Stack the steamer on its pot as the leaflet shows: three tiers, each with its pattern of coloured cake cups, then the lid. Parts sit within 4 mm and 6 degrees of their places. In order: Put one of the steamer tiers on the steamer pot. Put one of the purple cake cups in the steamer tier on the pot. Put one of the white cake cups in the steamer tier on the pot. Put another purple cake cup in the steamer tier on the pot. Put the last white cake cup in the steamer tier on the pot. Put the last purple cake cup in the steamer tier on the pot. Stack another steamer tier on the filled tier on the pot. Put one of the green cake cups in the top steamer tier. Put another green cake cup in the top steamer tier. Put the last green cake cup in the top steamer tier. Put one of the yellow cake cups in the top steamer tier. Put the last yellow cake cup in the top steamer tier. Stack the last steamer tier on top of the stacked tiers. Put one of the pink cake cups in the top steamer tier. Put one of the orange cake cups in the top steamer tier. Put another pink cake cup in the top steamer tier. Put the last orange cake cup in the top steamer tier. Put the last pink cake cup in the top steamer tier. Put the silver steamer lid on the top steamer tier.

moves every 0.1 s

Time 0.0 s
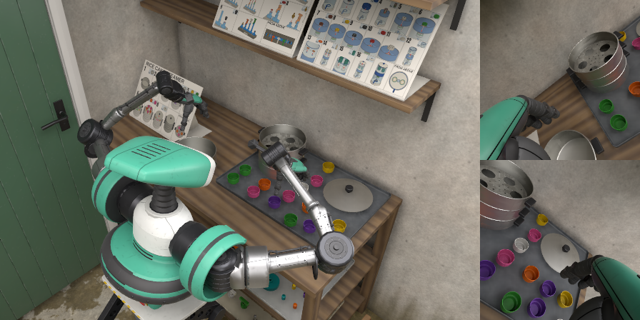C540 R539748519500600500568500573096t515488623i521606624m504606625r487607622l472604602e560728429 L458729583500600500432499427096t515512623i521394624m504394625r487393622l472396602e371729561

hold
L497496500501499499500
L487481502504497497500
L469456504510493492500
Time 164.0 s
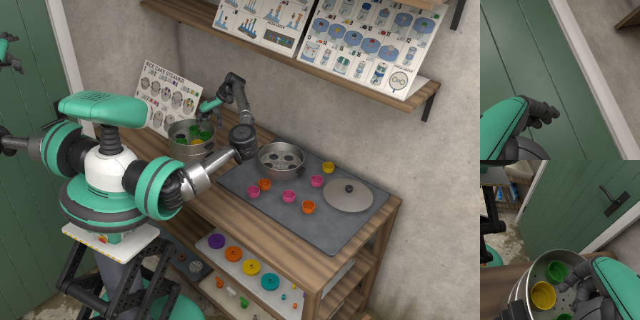C540 R468752611499600494400499504041t515509625i515585625m507544574r490540566l479539559e503718536 L306671600509563577520575437096t515512623i521394624m504394625r487393622l472396602e277736564

R524492499498520501500e511494483
R524493499498519501500
R524494499498519501500
R525496500498520501500
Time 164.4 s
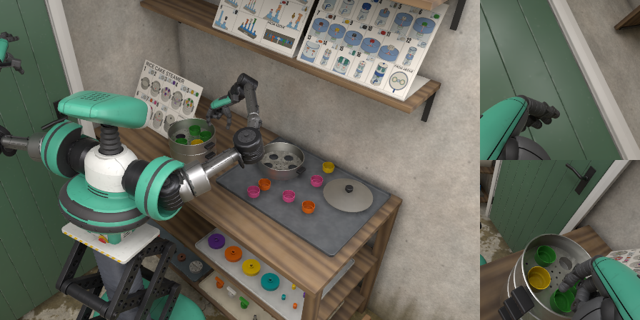C540 R478749610494600492405497532041t515509625i515585625m507544574r490540566l479539559e507716529 L306671600509563577520575437096t515512623i521394624m504394625r487393622l472396602e277736564

R525497500498520501500
R525498499498519501500
R525498498499519501500
R525499498499519501500e508497482
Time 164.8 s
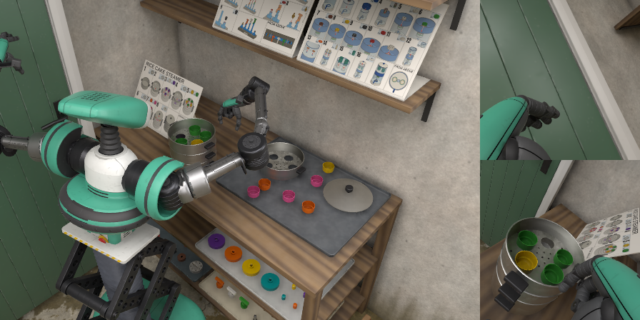C540 R489748610490599492418496558041t515509625i515585625m507544574r490540566l479539559e510717522 L306671600509563577520575437096t515512623i521394624m504394625r487393622l472396602e277736564

R525501498499520501500e507497482
R525502498499520501500e507499483
R525502498499519502500e507501484
R525503498499519502500e505501484
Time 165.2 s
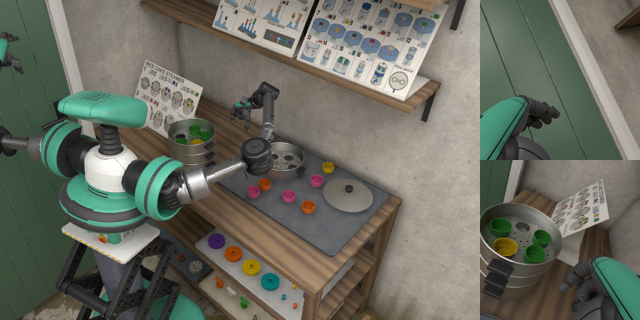C540 R499749609485599493438496578041t515509625i515585625m507544574r490540566l479539559e513716515 L306671600509563577520575437096t515512623i521394624m504394625r487393622l472396602e277736563

R525504498499520502500
R524503498499520501500
R524505498499519501500
R524505498500519502500
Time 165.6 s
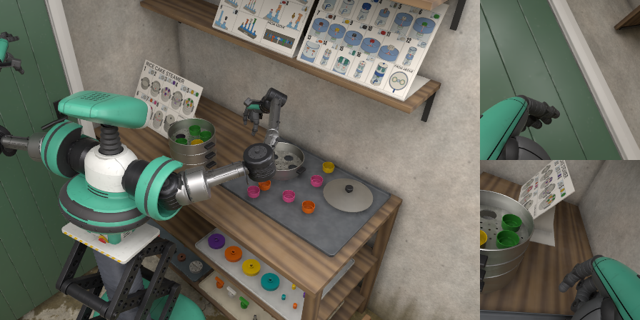C540 R510751609481598497463496593041t515509625i515585625m507544574r490540566l479539559e515717508 L306671600509563577520575437096t515512623i521394624m504394625r487393622l472396602e277736564

R525506497500520502500
R525506497500520502500
R524507497500519502500
R523507497501519502500e501499485
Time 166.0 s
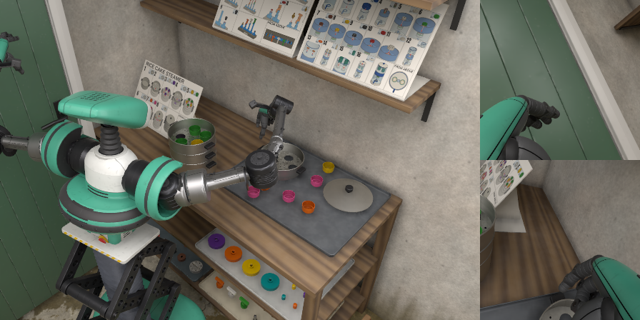C540 R520754608477597503491495599041t515509625i515585625m507544574r490540566l479539559e516718502 L306671600509563577520575437096t515512623i521394624m504394625r487393622l472396602e277736564

R523507497501520501500
R523507497501520501500
R523508497500519502500
R524508497501519502500
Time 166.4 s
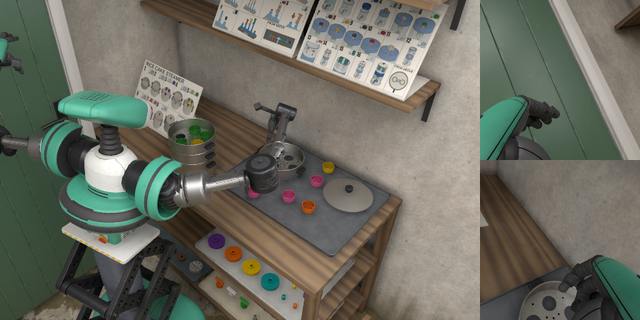C540 R530757607476596511519494598041t515509625i515585625m507544574r490540566l479539559e517718497 L306671600509563577520575437096t515512623i521394624m504394625r487393622l472396602e277736564

R523509497501520501500
R523509497501520501500
R523508497501520501500
R522508497502520501500e499496494
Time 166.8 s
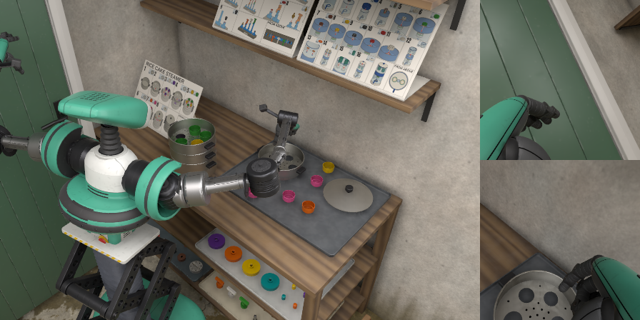C540 R539760606478595519547493588041t515509625i515585625m507544574r490540566l479539559e517719493 L306671600509563577520575437096t515512623i521394624m504394625r487393622l472396602e277736564

R522509496502519501500
R523509496502519501500
R523509496501520501500
R522509496501520501500
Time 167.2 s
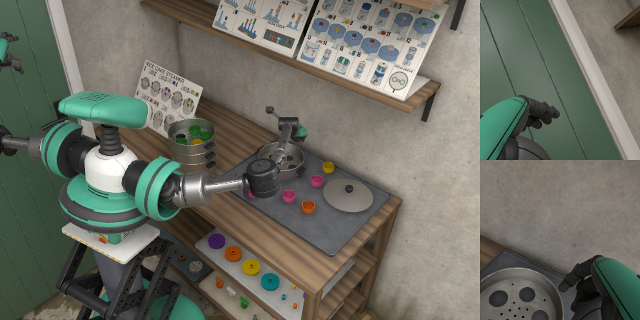C540 R549764605482594528570492571041t515509625i515585625m507544574r490540566l479539559e517718492 L306670600509563577520575437096t515512623i521394624m504394625r487393622l472396602e277736564

R522508497502520500500e501503501
R523508496502520500500e501504502
R523508496502520500500
R522508497502520500500
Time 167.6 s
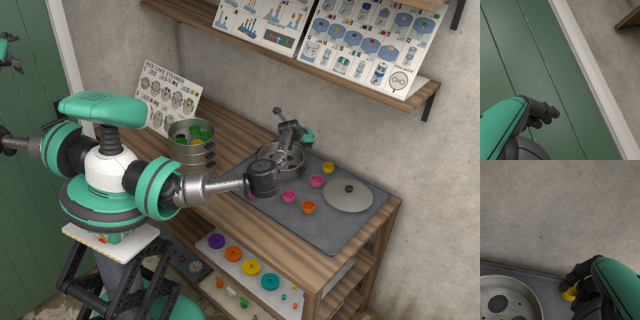C540 R559768603490593535587491549041t515509625i515585625m507544574r490540566l479539559e517719492 L306671600509563577520575437096t515512623i521394624m504394625r487393622l472396602e277736564

R522508497502520500500
R522507496502520500500
R522506496503520499500
R523506496502520499500e499507512
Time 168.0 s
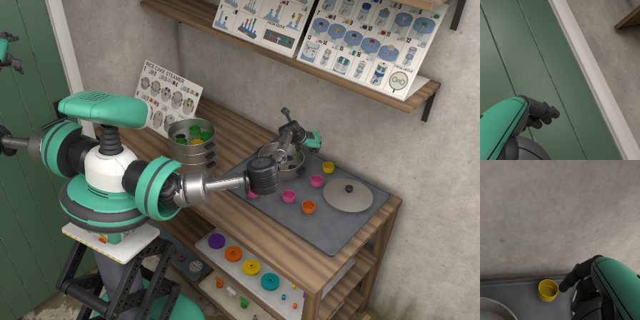C540 R569771602500592539597491521041t515509625i515585625m507544574r490540566l479539559e517720496 L306671600509563577520575437096t515512623i521394624m504394625r487393622l472396602e277736564

R523506497502520499500e499506514
R523506497502520499500e499503518
R523503497502520499500e497499519
R522503496502519499500
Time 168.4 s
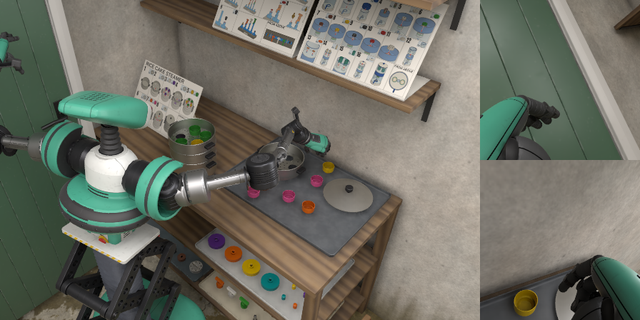C540 R579773601512591540599490493041t515509625i515585625m507544574r490540566l479539559e517721503 L306671600509563577520575437096t515512623i521394624m504394625r487393622l472396602e277736564

R520502497502517499500
R512501499501511499500
R504500500
hold
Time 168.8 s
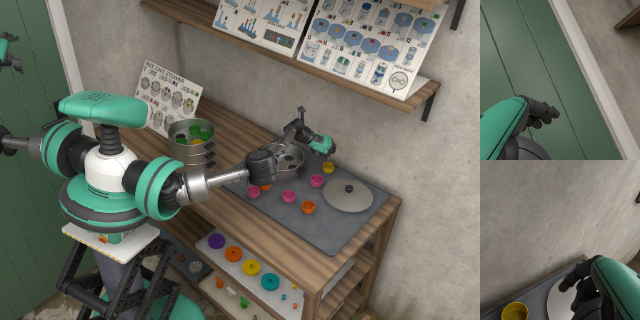C540 R584774600518590540597490479041t515509625i515585625m507544574r490540566l479539559e516722508 L306671600509563577520575437096t515512623i521394624m504394625r487393622l472396602e277736564

hold
R500501500 L500501500
R500508501e504521497 L501506502e499507492
R500517501e507544495 L501514503e500516486
